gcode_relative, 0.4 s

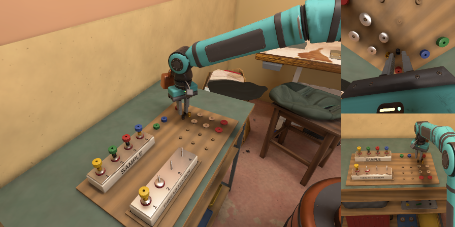R 828 -152 774, 0 0 -100, 72 70 0, 21. Camera 646 530 1279, 27 -76 -59, -95 -30 -4

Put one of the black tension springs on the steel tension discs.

G91 G1 X0.6 Y1.2 Z-0.6
